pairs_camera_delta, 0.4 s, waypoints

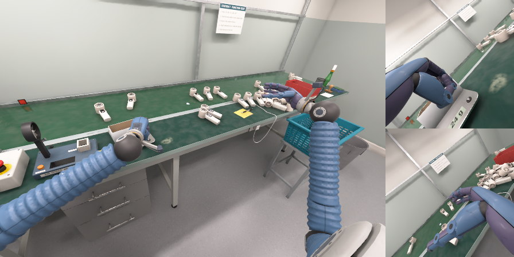R 334 -173 710, -90 -24 36, 44 -52 73, 116, tips 15 -27 139, 23 111 142, 6 111 142, -11 111 137. L -216 15 733, -11 22 97, 0 97 -22, 0, tips 25 -51 93, 15 -50 145, 6 -34 87, -9 -32 74. Camera 1284, 8 -81 -59

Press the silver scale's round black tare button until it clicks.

R: position x=+0 y=+0 z=+0 rotation rx=+0.1 ry=+0.0 rz=+0.0 | L: position x=+0 y=+8 z=+7 thumb thumb_x=-3 thumb_y=+4 thumb_z=-3 index index_x=+0 index_y=+6 index_z=-2 middle middle_x=+0 middle_y=+1 middle_z=-4 ring ring_x=+0 ring_y=+0 ring_z=-3
